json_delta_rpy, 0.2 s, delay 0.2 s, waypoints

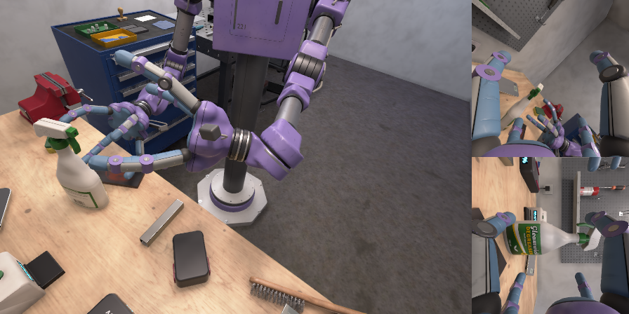R 660 -376 126, 98 -20 0, -14 -70 70, 180, tips 0 -100 179, 100 0 179, 0 100 179, -100 0 179. L 761 -209 321, 0 -99 12, 0 12 99, 195, tips 0 110 179, 110 0 179, 0 -110 179, -110 0 179. Camera 1096 -19 591, -72 1 -70, -9 99 11

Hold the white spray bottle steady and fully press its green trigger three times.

{"right": {"position": {"x": 5.8, "y": -2.2, "z": -3.9}, "rotation": {"roll": 0.0, "pitch": 0.0, "yaw": 0.1}, "thumb": {"thumb_x": 0.0, "thumb_y": -0.3, "thumb_z": 0.0}, "index": {"index_x": 0.4, "index_y": 0.0, "index_z": -0.1}, "middle": {"middle_x": 0.0, "middle_y": 0.3, "middle_z": -0.1}, "ring": {"ring_x": -0.4, "ring_y": 0.0, "ring_z": -0.1}}, "left": {"position": {"x": 0.1, "y": 0.3, "z": 0.3}, "rotation": {"roll": 0.3, "pitch": -0.6, "yaw": 0.1}}}
